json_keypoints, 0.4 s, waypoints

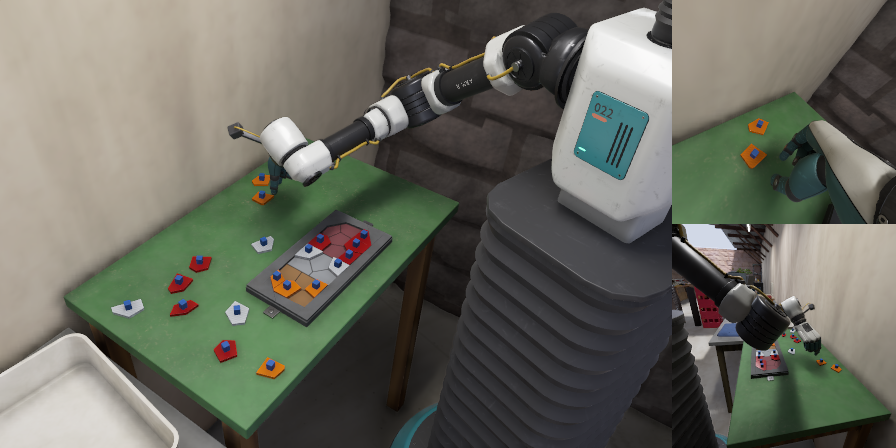R 266 -601 929, 12 -14 -98, -76 -65 1, 11, tips 15 28 125, 15 66 125, 7 43 74, -10 40 66, -22 39 60. Base. Camera 825 344 1726, -47 -61 -64, -81 59 3
{"arm": {"points": [251.9, -583.7, 1046.6, 277.6, -590.9, 928.6, 254.2, -611.2, 928.8], "thumb": [14.7, 28.4, 124.9], "index": [15.3, 65.5, 125.4], "middle": [6.6, 43.2, 74.1], "ring": [-10.1, 40.0, 65.9], "little": [-21.8, 39.0, 59.6]}, "base": [0.0, 0.0, 0.000]}

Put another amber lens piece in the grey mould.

{"arm": {"points": [264.7, -622.4, 1038.2, 290.2, -636.5, 920.7, 262.6, -651.6, 920.8], "thumb": [14.8, 28.5, 124.9], "index": [15.0, 64.5, 125.3], "middle": [6.6, 43.1, 74.2], "ring": [-10.1, 40.1, 66.0], "little": [-21.5, 38.9, 59.5]}, "base": [-0.1, 0.0, 0.000]}
